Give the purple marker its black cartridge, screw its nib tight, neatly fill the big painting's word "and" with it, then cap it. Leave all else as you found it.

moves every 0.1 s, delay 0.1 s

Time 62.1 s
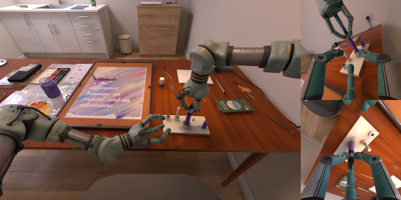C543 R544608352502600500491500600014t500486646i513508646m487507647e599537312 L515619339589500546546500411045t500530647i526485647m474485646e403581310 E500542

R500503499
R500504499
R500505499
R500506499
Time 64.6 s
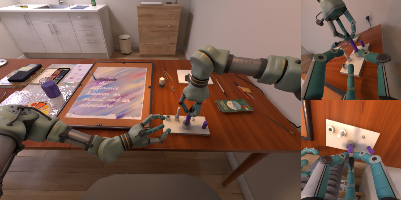C543 R544612352500600500591500458013t500486646i513508646m488507646e602549313 L515619339589500546546500411045t500530647i526485647m474485646e403581310 E500542

R500500498500577500500
R500501498500577500500
R500500498500576500500e497520503
R500501498500576500500
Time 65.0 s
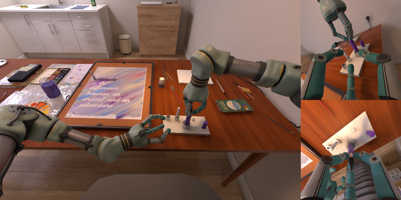C543 R544612352500600500531500405013t500486646i513508646m488507646e603553313 L515619339589500546546500411045t500530647i526485647m474485646e403581310 E500542

R500500499500576500500
R500500499500576500500
R500501499500576500500
R499501499500576500500
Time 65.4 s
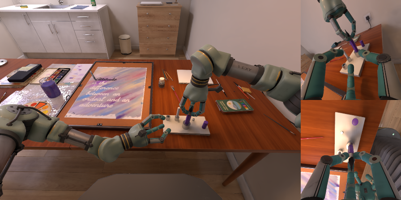C543 R544612352500600501451500413013t500486646i513508646m488507646e603559313 L515619339589500546546500411045t500530647i526485647m474485646e403581310 E500542

R499501498499576500500
R499500498499576500500
R500500499499576500500
R500501499500576500500
